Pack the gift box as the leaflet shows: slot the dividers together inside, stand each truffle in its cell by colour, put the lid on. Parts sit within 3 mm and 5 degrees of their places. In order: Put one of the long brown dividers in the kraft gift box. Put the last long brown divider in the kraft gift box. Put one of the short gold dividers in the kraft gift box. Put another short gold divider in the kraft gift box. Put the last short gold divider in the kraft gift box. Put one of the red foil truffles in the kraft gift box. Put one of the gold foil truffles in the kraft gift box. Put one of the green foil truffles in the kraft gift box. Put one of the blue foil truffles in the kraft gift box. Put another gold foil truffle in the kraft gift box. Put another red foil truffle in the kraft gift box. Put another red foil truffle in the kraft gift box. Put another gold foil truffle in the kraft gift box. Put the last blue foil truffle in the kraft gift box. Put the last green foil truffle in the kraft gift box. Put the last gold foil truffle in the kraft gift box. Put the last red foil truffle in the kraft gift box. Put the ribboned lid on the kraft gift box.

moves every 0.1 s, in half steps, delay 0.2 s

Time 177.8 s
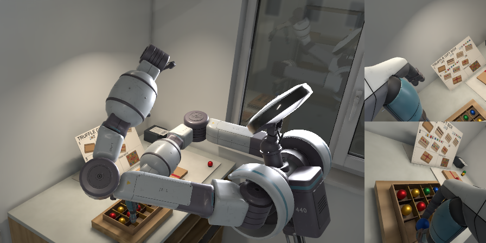C524 R470750552505600499479502598013t522534654i523580655m509555583e533673618 L467635572500600500577500436119t521514652i530370654m506370654e454653473

R495530504
R500530500
R502520499
R502512499
hold
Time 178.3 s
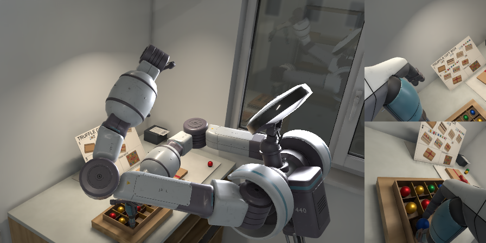C524 R469757553504600498479502598013t522534654i523580655m509555583e533682619 L467635572500600500577500436119t521514652i530370654m506370654e454653473

hold
hold
Rt500503499i500497499
Rt501500500i500499500
Rt500499500i500501500
hold
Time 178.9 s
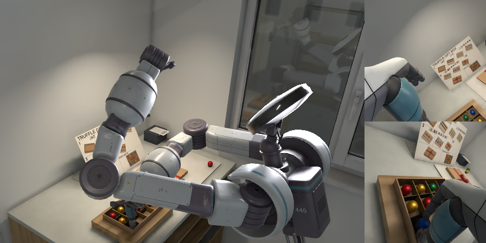C524 R469759552504600499479502598014t522533653i523580655m509555583e533683619 L467635572500600500577500436119t521514652i530370654m506370654e454653473

Rt500499500i500501500
Rt500498500i500501500
Ri500502500
hold
Rt500498500
